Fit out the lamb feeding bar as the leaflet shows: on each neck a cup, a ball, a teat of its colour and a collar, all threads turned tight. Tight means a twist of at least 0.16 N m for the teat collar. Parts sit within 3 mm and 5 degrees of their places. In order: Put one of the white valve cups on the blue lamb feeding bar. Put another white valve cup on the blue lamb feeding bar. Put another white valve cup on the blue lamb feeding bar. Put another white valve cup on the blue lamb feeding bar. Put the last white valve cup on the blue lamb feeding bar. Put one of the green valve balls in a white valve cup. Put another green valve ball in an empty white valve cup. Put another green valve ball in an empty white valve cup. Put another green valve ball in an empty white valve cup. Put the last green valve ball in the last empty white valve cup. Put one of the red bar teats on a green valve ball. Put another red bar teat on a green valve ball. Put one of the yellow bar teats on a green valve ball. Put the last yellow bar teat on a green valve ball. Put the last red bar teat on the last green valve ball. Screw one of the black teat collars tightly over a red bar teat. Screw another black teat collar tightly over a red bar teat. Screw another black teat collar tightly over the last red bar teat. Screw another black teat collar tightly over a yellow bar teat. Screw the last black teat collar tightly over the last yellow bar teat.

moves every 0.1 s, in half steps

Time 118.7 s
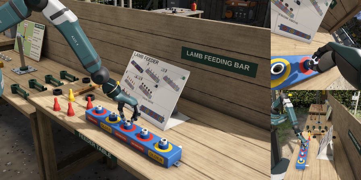C524 R494645507500600500600500503022t515528624i524565626m506566626e415520501

R489452528500494500500
R480456553500490500500
R473466578500484500500
R466478597500480500500
R463488605500480500500
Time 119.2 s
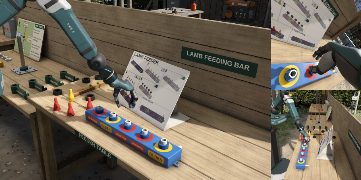C524 R489635523500600500599500514034t515522624i524572626m506572626e408512508

R463494607500478500500
R463500607500478502500
R463504607500478502500
R461506610500478500500
R461508610502478500500
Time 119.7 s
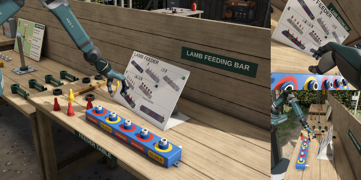C524 R479635550500600499594500534034t515522624i524572626m506572626e404511520

R461508610502478500500
R461508608500480500500
R463508607500480500500
R463508607500480500500
R461510608500480500500
